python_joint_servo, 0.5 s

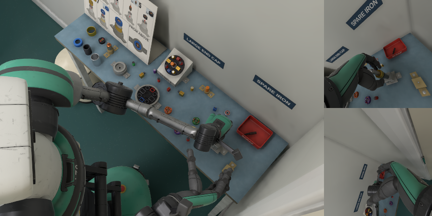R joints 17 13 -20 139 22 -83 110, 436 -11 378, 34 91 -22, 80 -40 -44, 96, tips 15 -12 123, 21 106 124, 4 106 125, -13 107 122, -28 104 102. L joints 33 14 -39 90 -6 -101 79, 527 149 106, 0 -1 -100, -66 -75 0, 33, tips 15 -23 124, 24 -70 125, 7 -71 125, -10 -40 66, -22 -39 60. Torso joints 389. Base. Camera 320 -202 1166, 2 41 -91, 99 -11 -3
right.servo_j([0.299, 0.231, -0.349, 2.427, 0.391, -1.443, 1.928])
right.gripper.move(0.096)
right.move_thumb(0.015, -0.012, 0.123)
right.move_index(0.021, 0.106, 0.124)
right.move_middle(0.004, 0.106, 0.125)
right.move_ring(-0.013, 0.107, 0.122)
right.move_little(-0.028, 0.104, 0.102)
left.servo_j([0.580, 0.251, -0.681, 1.569, -0.108, -1.770, 1.374])
left.gripper.move(0.033)
left.move_thumb(0.015, -0.023, 0.124)
left.move_index(0.024, -0.070, 0.125)
left.move_middle(0.007, -0.071, 0.125)
left.move_ring(-0.010, -0.040, 0.066)
left.move_little(-0.022, -0.039, 0.060)
torso.move(0.389)
base.move(0.000, 0.000, 0.000)

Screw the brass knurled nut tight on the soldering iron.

right.servo_j([0.296, 0.233, -0.347, 2.425, 0.393, -1.439, 1.926])
left.servo_j([0.626, 0.171, -0.681, 1.459, -0.169, -1.879, 1.537])
left.move_ring(-0.010, -0.040, 0.065)
left.move_little(-0.021, -0.039, 0.060)
